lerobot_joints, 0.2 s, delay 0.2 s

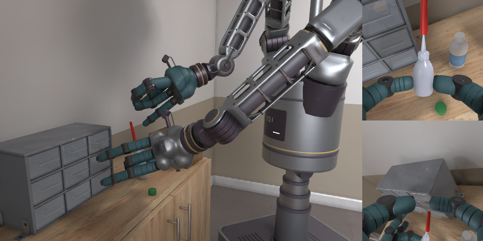R joints -60 69 -39 111 -132 41 -59, 845 92 297, 93 -11 -36, -28 -83 -48, 23, tips 0 -27 208, 37 161 210, 0 24 211, -37 164 206. L joints 44 66 29 85 36 28 -51, 851 188 101, 48 -72 -51, -88 -44 -20, 31, tips 0 32 208, 37 -130 229, 0 -27 210, -37 -131 229. Torso joints 193. Camera 1031 1057 442, -35 -91 -21, -94 35 0
{"right_j1.pos": -60.4, "right_j2.pos": 68.9, "right_j3.pos": -38.5, "right_j4.pos": 110.6, "right_j5.pos": -131.8, "right_j6.pos": 40.6, "right_j7.pos": -59.4, "right_grip.pos": 11, "right_thumb_x.pos": 0.0, "right_thumb_y.pos": -27.1, "right_thumb_z.pos": 207.8, "right_index_x.pos": 36.8, "right_index_y.pos": 160.6, "right_index_z.pos": 209.9, "right_middle_x.pos": 0.0, "right_middle_y.pos": 24.2, "right_middle_z.pos": 210.7, "right_ring_x.pos": -36.8, "right_ring_y.pos": 164.5, "right_ring_z.pos": 206.5, "left_j1.pos": 44.4, "left_j2.pos": 66.2, "left_j3.pos": 29.4, "left_j4.pos": 85.0, "left_j5.pos": 36.2, "left_j6.pos": 27.8, "left_j7.pos": -51.4, "left_grip.pos": 15, "left_thumb_x.pos": 0.0, "left_thumb_y.pos": 32.0, "left_thumb_z.pos": 207.6, "left_index_x.pos": 36.8, "left_index_y.pos": -130.3, "left_index_z.pos": 229.4, "left_middle_x.pos": 0.0, "left_middle_y.pos": -27.1, "left_middle_z.pos": 209.9, "left_ring_x.pos": -36.8, "left_ring_y.pos": -131.0, "left_ring_z.pos": 229.2, "t1.pos": 193.2}

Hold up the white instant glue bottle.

{"right_j1.pos": -58.0, "right_j2.pos": 72.2, "right_j3.pos": -37.5, "right_j4.pos": 106.9, "right_j5.pos": -135.2, "right_j6.pos": 41.6, "right_j7.pos": -58.6, "right_grip.pos": 11, "right_thumb_x.pos": 0.0, "right_thumb_y.pos": -27.7, "right_thumb_z.pos": 207.8, "right_index_x.pos": 36.9, "right_index_y.pos": 165.5, "right_index_z.pos": 205.1, "right_middle_x.pos": 0.0, "right_middle_y.pos": 23.6, "right_middle_z.pos": 210.8, "right_ring_x.pos": -36.9, "right_ring_y.pos": 164.6, "right_ring_z.pos": 205.7, "left_j1.pos": 47.3, "left_j2.pos": 69.4, "left_j3.pos": 32.9, "left_j4.pos": 84.3, "left_j5.pos": 36.5, "left_j6.pos": 29.9, "left_j7.pos": -55.3, "left_grip.pos": 8, "left_thumb_x.pos": 0.0, "left_thumb_y.pos": 29.5, "left_thumb_z.pos": 206.4, "left_index_x.pos": 36.9, "left_index_y.pos": -129.9, "left_index_z.pos": 229.5, "left_middle_x.pos": 0.0, "left_middle_y.pos": -22.9, "left_middle_z.pos": 208.4, "left_ring_x.pos": -36.9, "left_ring_y.pos": -131.2, "left_ring_z.pos": 228.8, "t1.pos": 193.2}
